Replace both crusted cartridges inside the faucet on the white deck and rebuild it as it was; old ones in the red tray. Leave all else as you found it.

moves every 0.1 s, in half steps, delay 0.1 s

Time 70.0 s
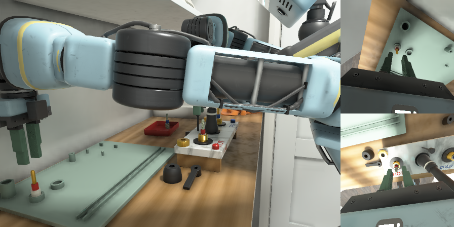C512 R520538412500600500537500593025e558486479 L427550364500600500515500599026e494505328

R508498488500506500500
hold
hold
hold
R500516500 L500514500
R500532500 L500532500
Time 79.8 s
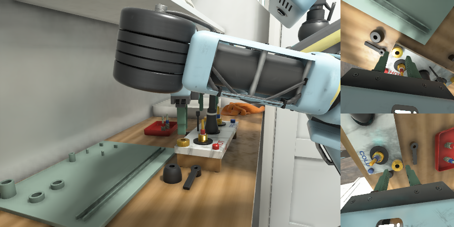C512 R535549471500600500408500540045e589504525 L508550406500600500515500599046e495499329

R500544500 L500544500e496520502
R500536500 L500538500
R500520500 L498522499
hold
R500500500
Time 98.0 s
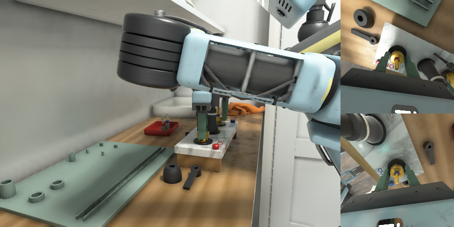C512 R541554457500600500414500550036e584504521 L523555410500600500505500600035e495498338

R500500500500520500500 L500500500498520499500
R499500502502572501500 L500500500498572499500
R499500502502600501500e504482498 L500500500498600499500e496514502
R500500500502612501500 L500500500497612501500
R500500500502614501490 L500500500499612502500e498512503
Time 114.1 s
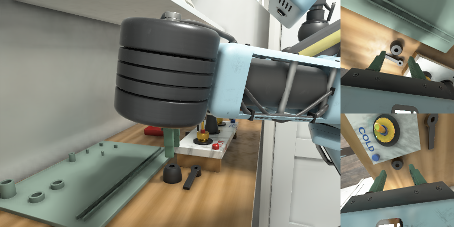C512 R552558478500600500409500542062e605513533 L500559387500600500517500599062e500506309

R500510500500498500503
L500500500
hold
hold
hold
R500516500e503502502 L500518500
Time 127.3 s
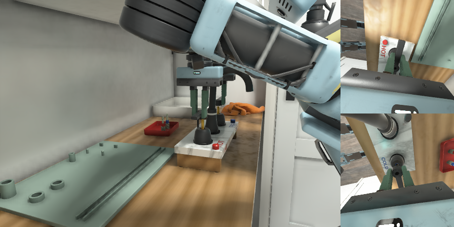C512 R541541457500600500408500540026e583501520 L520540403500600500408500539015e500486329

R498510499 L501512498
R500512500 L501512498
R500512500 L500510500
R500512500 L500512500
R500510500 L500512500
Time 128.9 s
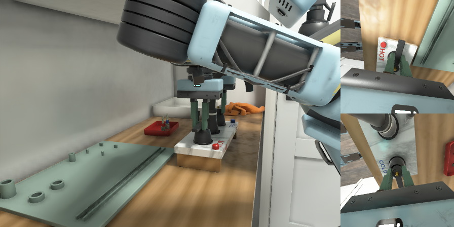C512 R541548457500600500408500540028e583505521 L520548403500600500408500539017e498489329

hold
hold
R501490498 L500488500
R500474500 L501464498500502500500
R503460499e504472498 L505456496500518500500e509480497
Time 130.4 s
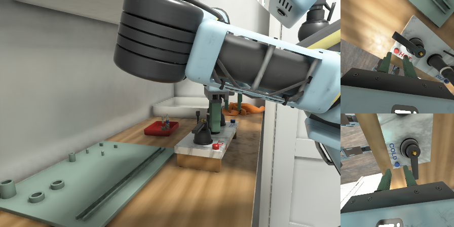C512 R556549462500600500408500540033e594505528 L529549396500600500513500599032e496497327

L503514499
R501502498
hold
hold
hold
hold
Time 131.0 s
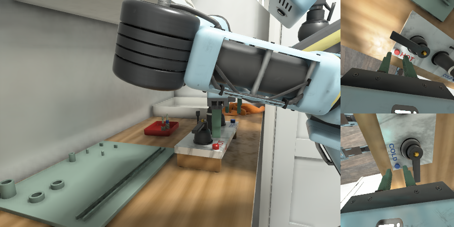C512 R556549462500600500408500540031e594505528 L529550396500600500514500599032e496498327

R499518502 L500520500
R501538503 L498538499
R501544503 L498544499
R502536501 L500536500e497512501
R502522501 L500522500
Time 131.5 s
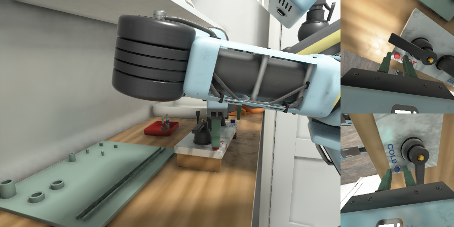C512 R556557462500600500408500540031e594510528 L529558396500600500514500599032e495502327

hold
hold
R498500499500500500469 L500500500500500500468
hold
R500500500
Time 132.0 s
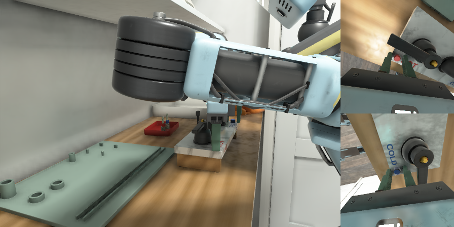C512 R556559462500600500408500540018e594511529 L529559396500600500514500599017e495502327

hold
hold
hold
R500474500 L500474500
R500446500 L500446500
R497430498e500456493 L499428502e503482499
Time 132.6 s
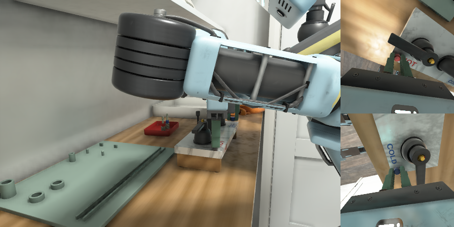C512 R556551462500600500408500540018e594508528 L529552396500600500514500599016e496499327

R489428495 L497428508e509462504
R468438490 L487438530e509456523
R449456482 L479454549e503470541
R440472481 L474470555e501484549
R445486482 L475484551
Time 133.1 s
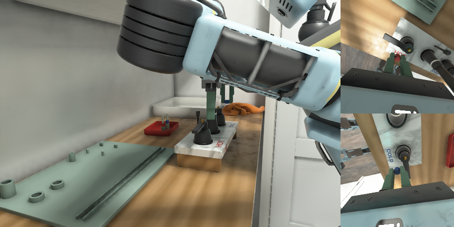C512 R547538459501600500408501539017e587499522 L525539405500600500514500599016e497492334

R463504487 L484504535
R481516492 L492518519
R492516497 L497516508
hold
hold
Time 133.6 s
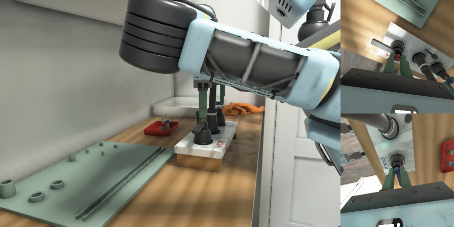C512 R541540457500600500408500539017e583500520 L523541410500600500514500599016e496493338

hold
R502502501 L500502500
R500506500 L500506500
R500508500 L500510500
R500508500 L500510500
R500508500 L500508500
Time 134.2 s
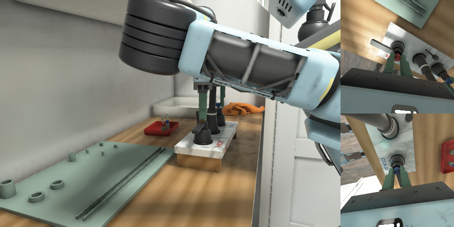C512 R541542457500600500408500539017e583501520 L523542410500600500514500599016e496494338

R500510500 L500508500
L500506500
hold
L502502501
hold
hold
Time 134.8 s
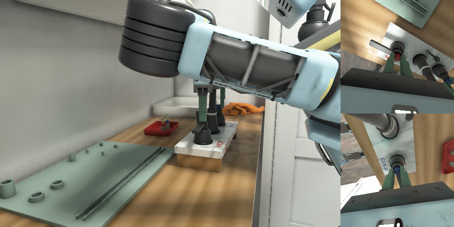C512 R541543457500600500408500540017e583502520 L523544410500600500514500599016e496494338

R498508499 L500506500
R498516499 L500514500
R498522499 L500520500
R500526500 L500524500
R500528500 L500526500
R498524499 L500522500
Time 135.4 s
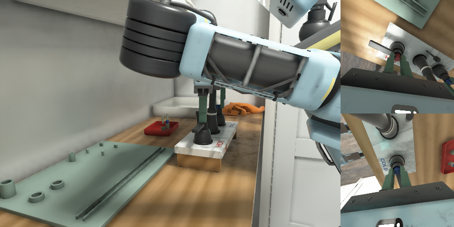C512 R541544457499600500408499540017e583502521 L523544410499600501514499599017e495495338

R498512499 L500510500
R498502499 L500500500
R498500499
L502498501
hold
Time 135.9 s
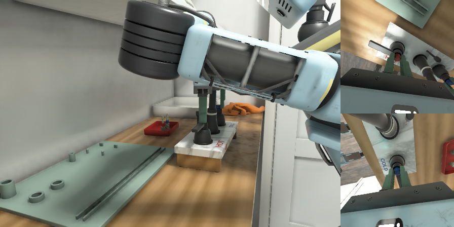C512 R541544457500600500408500540017e583502520 L523544410499600500514500599016e496495338

hold
hold
R498498499
hold
L500498500
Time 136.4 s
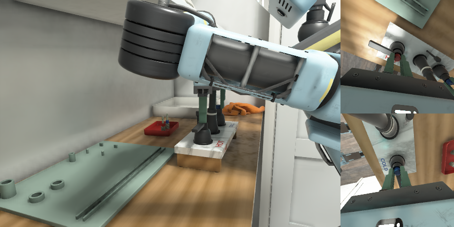C512 R541544457500600500408500540017e583502520 L523544410500600500514500599016e495495338

hold
hold
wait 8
R498496499
R498496499500500500510
R498496499500500500507
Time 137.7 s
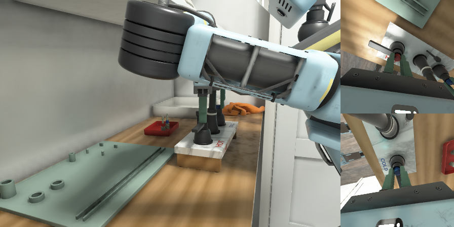C512 R541543457500600500408500540026e583502520 L523544410500600500514500599016e495495338

hold
hold
R500498500
R500484500
R500472500
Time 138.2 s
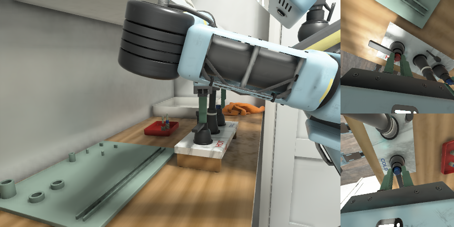C512 R541542457501600500408500540024e583501520 L523544410500600500514500599016e495495338

R500478500
hold
hold
R502500501500500500476
hold
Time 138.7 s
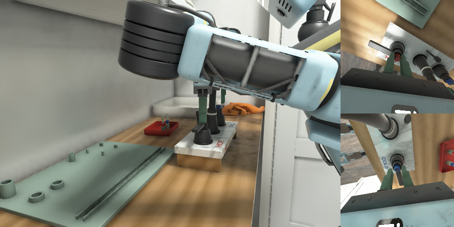C512 R541539457500600500408500540019e583500520 L523544410500600500514500599016e495495338

R500500500
hold
hold
hold
R500508500
R500514500
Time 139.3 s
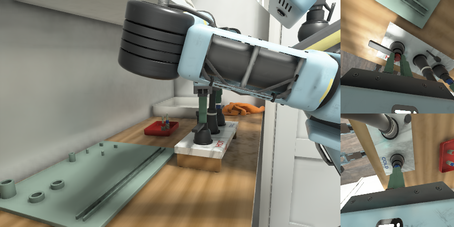C512 R541540457500600500408500540000e583500520 L523544410500600500514500599016e495495338

hold
hold
R500502500
R500508500
R500514500
R500520500
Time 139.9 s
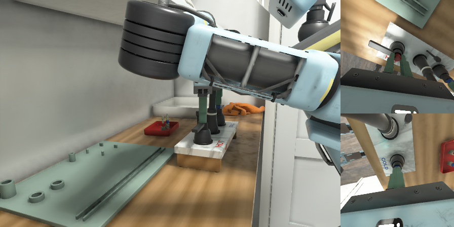C512 R541541457500600500408500540000e583501520 L523544410500600500514500599016e495495338

R500526500
R500530500
R502534501
R502536501
R500538500
hold
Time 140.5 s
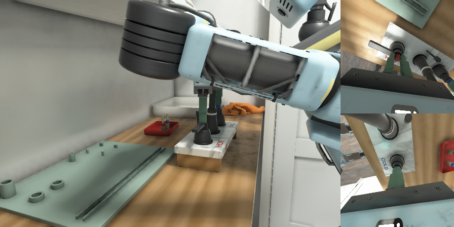C512 R541541457499600500408499540000e583501520 L523544410499600501514499599016e495495338

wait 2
R499506502
R501508503
R501500503
R502490504500500500532
R501488503
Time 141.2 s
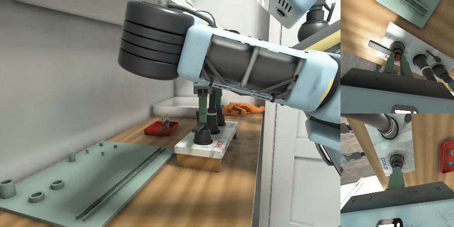C512 R541540457501600500408500540000e583501520 L523544410500600500514500599016e495495338

hold
hold
hold
hold
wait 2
R501516498
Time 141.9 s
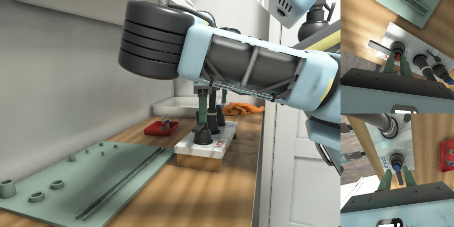C512 R541539458500600500408500540032e583501520 L523544410500600500514500599016e495495338

R501528496
R499522497
hold
R500502500
R500502500500500500468
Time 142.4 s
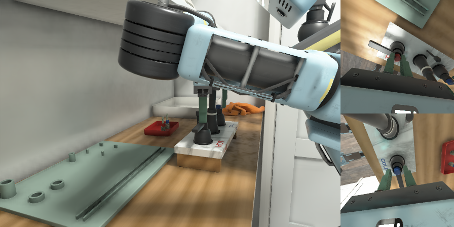C512 R541543457500600500408500540032e583503520 L523544410500600500514500599016e495495338

hold
hold
hold
hold
hold
R499498502
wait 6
R499496502500500500515 L500498500500500500516
hold
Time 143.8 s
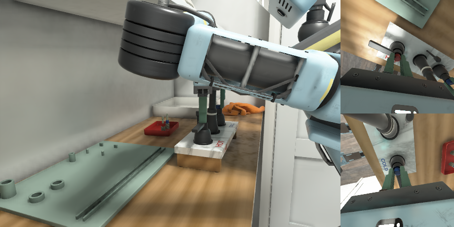C512 R541543457501600500408501539019e583503520 L523544410500600501514500599020e495495338

hold
hold
R502490501500500500504 L499488497498500499504
R504468505 L499464494
R510454521500500500512 L492448480500500500511
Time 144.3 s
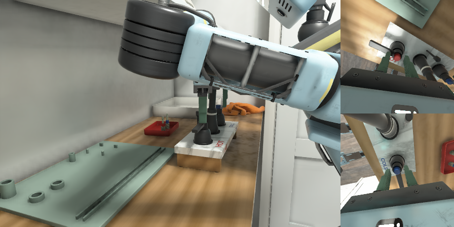C512 R541541457500600500408500539036e583501520 L523542410500600500514500599036e496493338

R518452544e547460520 L483446457
R527454560500500500514e567456529 L474450439500500500515
R530454566e567472529 L471454432
R527462560500500500508e557482522 L473462440499500502509
R522472546 L478472454
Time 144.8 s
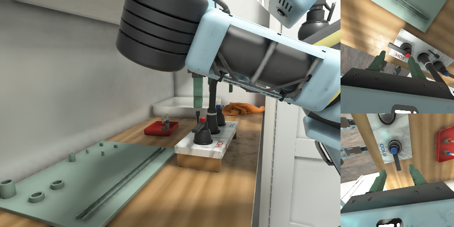C512 R547528471500600500408500539068e598494527 L517529397500600501514499599069e499491322

R513482531 L487484469
L495494487498500499500
R501498503
hold
hold
